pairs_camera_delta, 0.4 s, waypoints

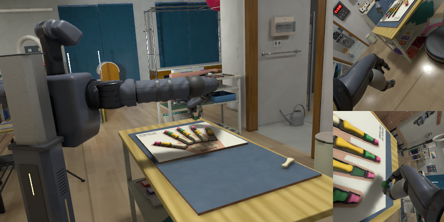R 163 34 1496, 16 81 57, -97 4 23, 4, tips 16 32 124, 16 59 125, 7 44 65, -10 41 58, -22 41 53. L -677 -25 1666, 8 97 23, -100 7 6, 20, tips 15 -23 125, 15 -71 126, 7 -44 74, -10 -41 66, -21 -39 60. Base. Camera 463, -8 -97 -23

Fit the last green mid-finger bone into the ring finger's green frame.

R: position x=-12 y=+29 z=-72 rotation rx=-2.1 ry=-21.7 rz=-4.7 grip=-4 thumb thumb_x=+1 thumb_y=+11 thumb_z=-3 index index_x=+1 index_y=-10 index_z=-3 middle middle_x=+0 middle_y=+0 middle_z=-1 ring ring_x=+0 ring_y=+0 ring_z=-1 little little_x=+0 little_y=+1 little_z=-2 | L: position x=+0 y=+0 z=+0 grip=-1 thumb thumb_x=+0 thumb_y=+0 thumb_z=+0 index index_x=-1 index_y=-1 index_z=+0 middle middle_x=+0 middle_y=+0 middle_z=+0 ring ring_x=+0 ring_y=-1 ring_z=-1 little little_x=+0 little_y=+0 little_z=+0 | base forward=+0 left=+0 turn_left=-0.1
